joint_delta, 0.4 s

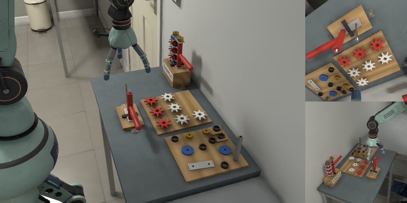R joints -11 -2 121 -2 52 -18, 346 67 214, 1 0 -100, 86 50 1, 142, tips 0 -82 147, 71 41 147, -71 41 147. Torso joints 274. Base. Camera 172 -846 771, 23 76 -61, 96 -29 0

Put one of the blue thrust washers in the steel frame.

R535518494506488462485t500512500i490494500m511494500 B500500500
